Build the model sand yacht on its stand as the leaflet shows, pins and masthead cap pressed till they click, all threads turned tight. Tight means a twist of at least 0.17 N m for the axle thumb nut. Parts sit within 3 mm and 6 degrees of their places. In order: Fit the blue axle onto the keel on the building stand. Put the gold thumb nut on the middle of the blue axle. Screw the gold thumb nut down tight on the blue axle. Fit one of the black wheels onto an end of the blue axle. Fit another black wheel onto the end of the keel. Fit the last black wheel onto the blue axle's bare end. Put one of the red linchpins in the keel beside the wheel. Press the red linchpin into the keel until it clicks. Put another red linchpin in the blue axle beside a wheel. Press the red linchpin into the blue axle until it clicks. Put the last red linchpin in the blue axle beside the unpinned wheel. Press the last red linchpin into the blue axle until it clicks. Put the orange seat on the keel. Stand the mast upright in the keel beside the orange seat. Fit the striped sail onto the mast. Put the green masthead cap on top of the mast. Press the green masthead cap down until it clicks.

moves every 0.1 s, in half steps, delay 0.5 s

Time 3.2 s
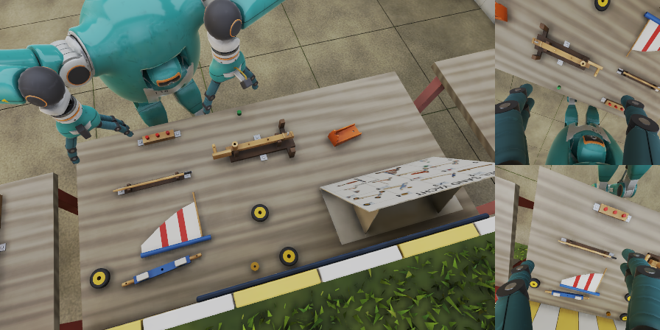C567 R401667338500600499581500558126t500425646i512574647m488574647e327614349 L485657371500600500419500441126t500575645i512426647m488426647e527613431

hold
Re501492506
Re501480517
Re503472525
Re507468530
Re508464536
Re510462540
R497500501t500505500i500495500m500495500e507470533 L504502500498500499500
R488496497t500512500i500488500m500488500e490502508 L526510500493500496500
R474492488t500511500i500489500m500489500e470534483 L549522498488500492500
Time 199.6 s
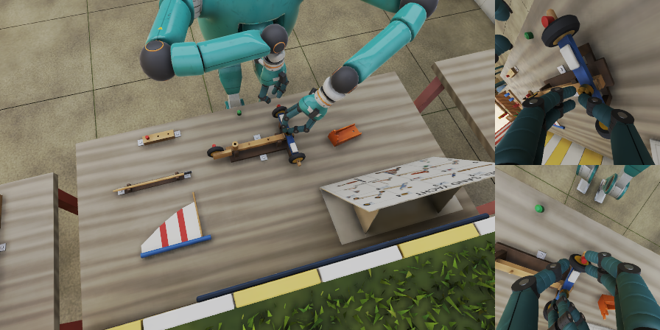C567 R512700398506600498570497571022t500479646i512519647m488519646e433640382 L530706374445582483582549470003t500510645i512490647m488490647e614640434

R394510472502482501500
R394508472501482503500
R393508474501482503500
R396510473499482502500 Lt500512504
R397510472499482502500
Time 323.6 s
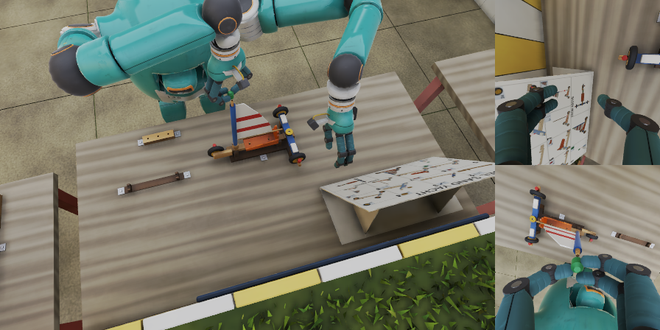C567 R485649364500600500417500444006t500486630i512512631m488505629e415610349 L556677338511590459477543588059t500539645i512462647m488462646e573634432

R501506498
R500508500
R500508500
R500508500
R500508500
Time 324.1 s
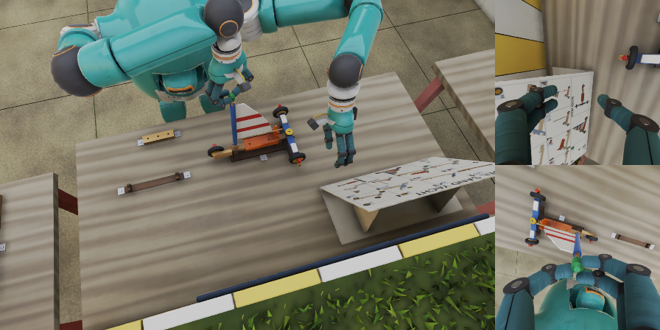C567 R486650362500600500417500444006t500486630i512512631m488505629e415610348 L556677338511590459477543588059t500539645i512462647m488462646e573634432

R500508500
R500506500
hold
hold
hold
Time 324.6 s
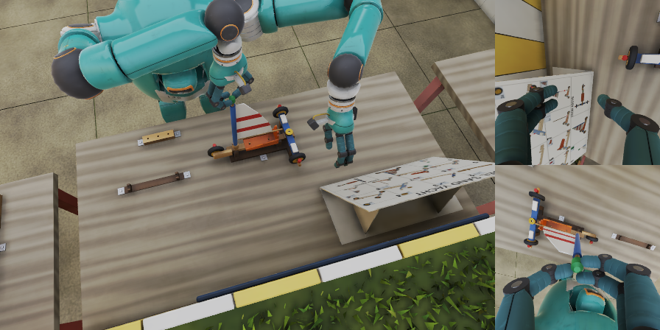C567 R486652362500600500417500444006t500486630i512512631m488505629e415611348 L556677338511590459477543588059t500539645i512462647m488462646e573634432

Rt500502499i500497498
Rt500501500i500499500
Rt500498500i500501500m500502500
Rt500497500i500503500m500503500
Rt500496499i500504499m500505500
Rt500493500i500508500m500512501
Rt500494500i500506500m500513501
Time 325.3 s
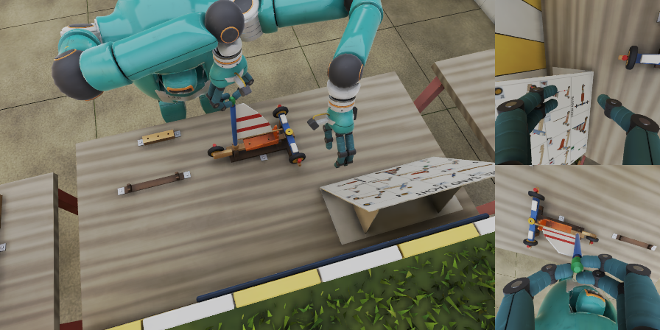C567 R486653362500600500417500444006t500486630i512513631m488505629e415611348 L556677338511590459477543588059t500539645i512462647m488462646e573634432

Rt500497500m500510501
hold
hold
hold
hold
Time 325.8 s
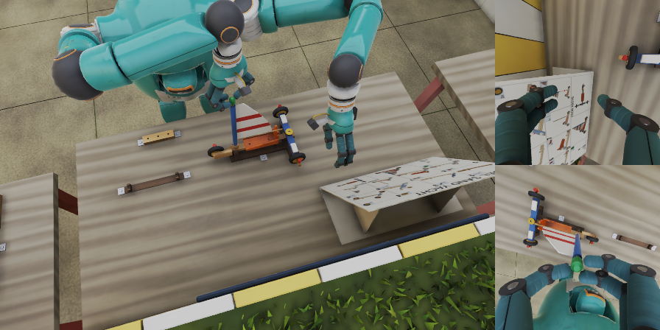C567 R486653362500600500417500444019t500480630i512519631m488513630e415611348 L556677338511590459477543588059t500539645i512462647m488462646e573634432

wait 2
R500494500
R500484500
R498476496
R492470490
R485474483
R481488478
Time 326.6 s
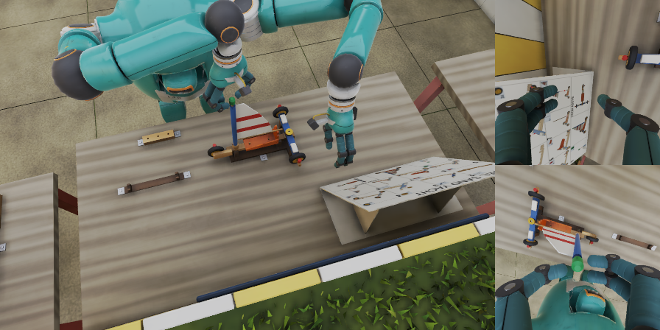C567 R486652362500600500417500444026t500478630i512521631m488520630e415611348 L556677338511590459477543588059t500539645i512462647m488462646e573634432

R484498480
R490502489
hold
hold
hold
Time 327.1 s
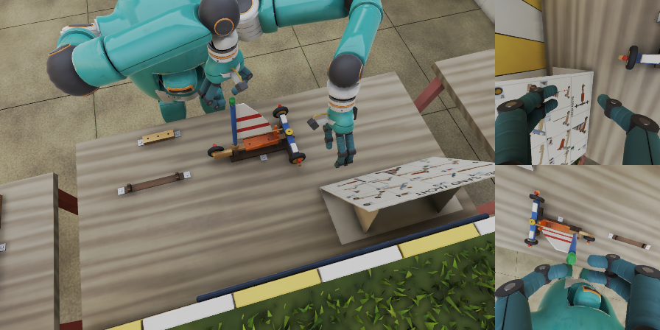C567 R483646359500600500417500444026t500478630i512521631m488520630e413609348 L556677338511590459477543588059t500539645i512462647m488462646e573634432

R500502500
R502506501
R501510498
R500512500
R498510499
R498510499
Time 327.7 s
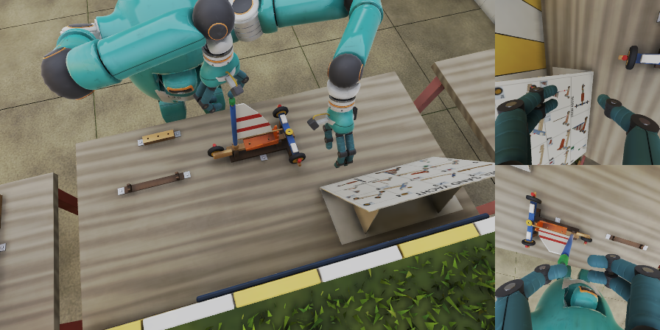C567 R482647357500600500417500444026t500478630i512521631m488520630e412610347 L556677338511590459477543588059t500539645i512462647m488462646e573634432

R498510499
R497512501t500499500
R498516499500500500500
R498518499
R498520499t500497504
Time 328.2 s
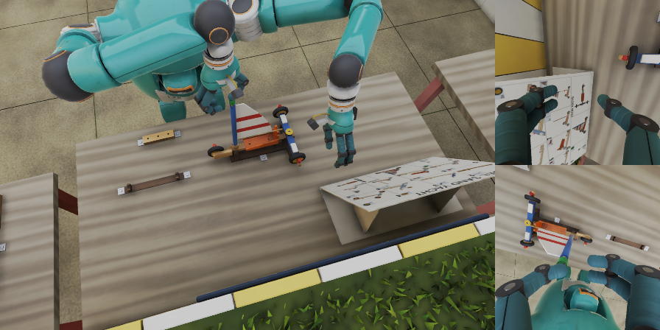C567 R482649357500600500417500444025t500478629i512521631m488520630e411611346 L556677338511590459477543588059t500539645i512462647m488462646e573634432

R498522499t500496505
R497524498t500495506
R498528496t500494507
R498532496t500492508e499504497
R498536496t500491510e502506497
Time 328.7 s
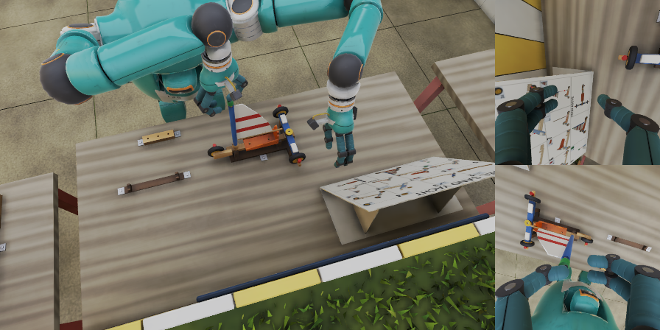C567 R481651357502600500417501444023t500481625i512521631m488520630e410612345 L556677338511590459477543588059t500539645i512462647m488462646e573634432

R503500499499500502500t500489511e504502500
R504500498500500504500t500488513
Rt500489509
hold
hold
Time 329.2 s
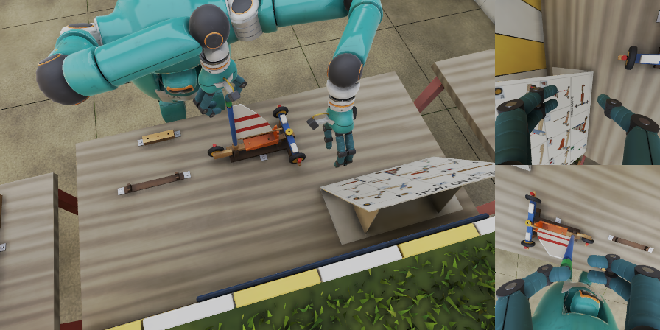C567 R481651357503600500417503444021t500483623i512521631m488520630e409611344 L555677338511590459478543588059t500539645i512462647m488462646e573634432

Rt500495505
R501514498 L501502498
R499508497498500506500t500496504
R497502498t500497504
R495494497t500498503
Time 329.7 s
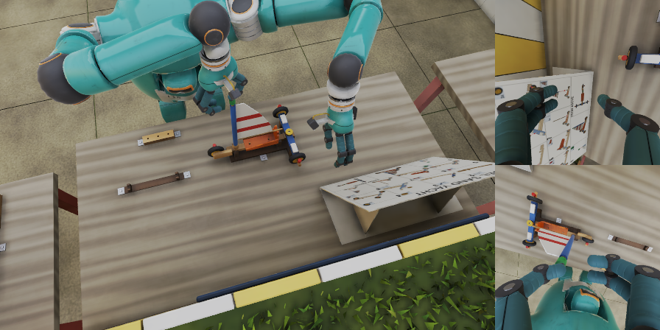C567 R481649357503600500417503444029t500475631i512521631m488520630e409611345 L556677338511590459477543588059t500539645i512462647m488462646e573634432

R495484497t500499502
R497470498t500501500
R500464500t500504496
R500478500t500504495
Rt500503496
hold
